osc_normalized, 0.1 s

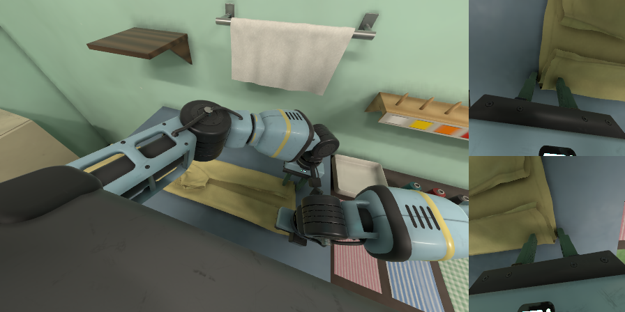R 345 -83 15, 12 8 -99, 2 -100 -7, 41. L 504 -75 15, -13 6 -99, -2 100 6, 39. Base. Head 20 52. Camera 176 26 525, 58 21 -78, 35 -94 0

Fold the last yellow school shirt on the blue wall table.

[0.000, 0.000, 0.000, 0.000, 0.000, 0.000, 0.25, 0.000, 0.000, 0.000, 0.000, 0.000, 0.000, 0.29, 0.000, 0.000, 0.000, 0.000, 0.000]
